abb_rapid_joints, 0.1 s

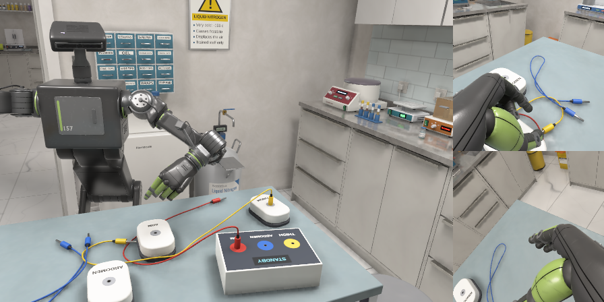R joints 104 55 -63 123 -104 91 -42, 469 -153 365, 43 69 -58, 66 -68 -32, 96, tips 15 -12 123, 21 106 124, 4 106 125, -13 107 122, -28 104 102. L joints 31 55 -6 92 101 -77 5, 485 298 155, -15 -65 -74, -94 33 -10, 16, tips 15 -25 124, 15 -69 125, 6 -43 74, -10 -40 66, -21 -39 60. Torso joints 408. Base. Camera 1367 416 608, -93 9 -35, 9 100 3
T_ROB_R: MoveAbsJ [103.8,55.0,-62.9,122.6,-103.6,90.6,-42.1], vmax, fine, tool0;
T_ROB_R: g_MoveTo 96.0;
T_ROB_R: Set_thumb [14.9,-12.1,123.1];
T_ROB_R: Set_index [21.1,105.7,124.2];
T_ROB_R: Set_middle [3.9,106.3,125.3];
T_ROB_R: Set_ring [-12.6,106.7,121.6];
T_ROB_R: Set_little [-28.2,104.4,102.2];
T_ROB_L: MoveAbsJ [31.1,54.9,-6.3,91.6,101.1,-77.4,5.0], vmax, fine, tool0;
T_ROB_L: g_MoveTo 16.4;
T_ROB_L: Set_thumb [15.4,-24.7,124.0];
T_ROB_L: Set_index [14.9,-68.7,125.4];
T_ROB_L: Set_middle [6.4,-43.5,73.7];
T_ROB_L: Set_ring [-9.5,-39.9,66.0];
T_ROB_L: Set_little [-21.1,-39.3,59.5];
Set_torso [407.6];
Set_base [0.0,0.0,0.0];

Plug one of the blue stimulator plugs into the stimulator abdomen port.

T_ROB_R: MoveAbsJ [103.8,55.0,-62.9,122.7,-103.6,90.6,-42.1], vmax, fine, tool0;
T_ROB_L: MoveAbsJ [39.8,49.5,-13.4,86.9,100.4,-83.1,0.3], vmax, fine, tool0;
T_ROB_L: g_MoveTo 16.6;
T_ROB_L: Set_thumb [15.5,-24.7,124.0];
T_ROB_L: Set_index [14.8,-68.1,125.3];
T_ROB_L: Set_middle [6.2,-43.6,74.0];
T_ROB_L: Set_ring [-9.5,-39.8,66.0];
T_ROB_L: Set_little [-20.9,-39.4,59.5];
Set_base [0.0,-0.1,0.0];
